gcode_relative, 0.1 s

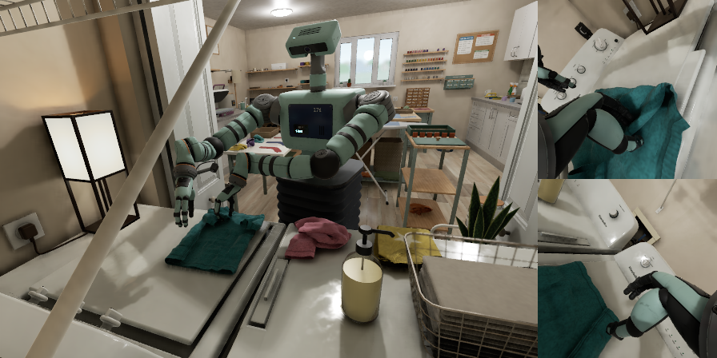R 630 -98 127, 13 5 -99, 81 57 14, 53, tips 13 6 104, 18 72 106, 3 72 105. L 439 -152 30, 5 -1 -100, -99 16 -5, 28, tips 13 -19 104, 18 -59 105, 3 -60 106. Base. Camera 1011 471 470, -75 -56 -35, -58 82 -6

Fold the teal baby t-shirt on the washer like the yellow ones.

T1 G91 G1 X0.0 Y0.0 Z0.0 A0.0 B0.0 C0.0 S52.6
T2 G91 G1 X0.0 Y0.0 Z0.0 A0.0 B0.0 C0.0 S18.1
